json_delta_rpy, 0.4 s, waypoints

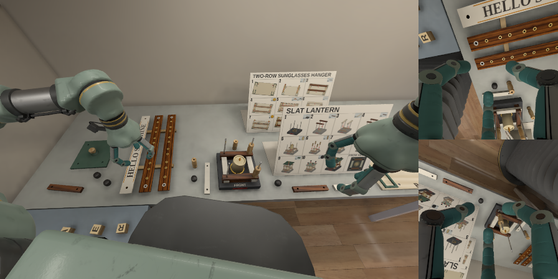R 297 -266 1117, 0 0 -100, -7 100 0, 48, tips 0 -32 147, 28 16 147, -28 16 147. L 352 291 998, 0 0 -100, 87 49 -1, 61, tips 0 38 147, 33 -19 147, -33 -19 146. Base. Head 8 50. Camera 101 11 1429, 63 9 -77, 14 -99 0

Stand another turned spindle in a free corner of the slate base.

{"right": {"position": {"x": 14.5, "y": 39.7, "z": -12.4}, "rotation": {"roll": 0.0, "pitch": 0.0, "yaw": 2.1}, "grip": 0.26, "thumb": {"thumb_x": 0.0, "thumb_y": 5.0, "thumb_z": 0.0}, "index": {"index_x": -5.0, "index_y": -3.0, "index_z": 0.0}, "middle": {"middle_x": 5.0, "middle_y": -3.0, "middle_z": 0.0}}, "left": {"position": {"x": -0.3, "y": -0.5, "z": 0.3}, "thumb": {"thumb_x": 0.0, "thumb_y": -0.4, "thumb_z": -0.5}, "index": {"index_x": 0.0, "index_y": 0.1, "index_z": 0.1}, "middle": {"middle_x": 0.3, "middle_y": -0.6, "middle_z": -0.1}}, "base": {"forward": 0.0, "left": -0.1, "turn_left": 0.0}}
